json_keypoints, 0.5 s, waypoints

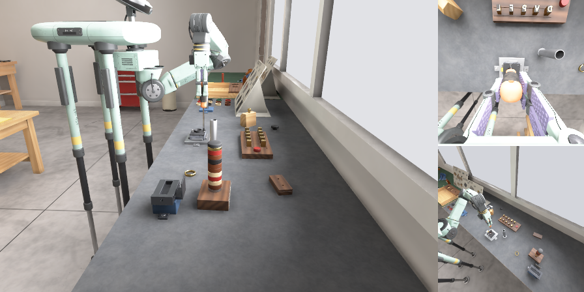R 535 -178 209, 0 0 -100, 22 -98 0, 31. Base. Camera 877 -1285 417, -22 91 -36, 97 24 0
{"arm": {"points": [534.9, -177.7, 329.0, 529.6, -152.8, 209.0, 540.5, -202.5, 209.0]}, "base": [0.0, 0.0, 0.000]}

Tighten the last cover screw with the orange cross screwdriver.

{"arm": {"points": [535.7, -178.1, 335.2, 530.6, -157.8, 215.2, 541.3, -198.1, 215.2]}, "base": [0.0, -0.1, 0.000]}
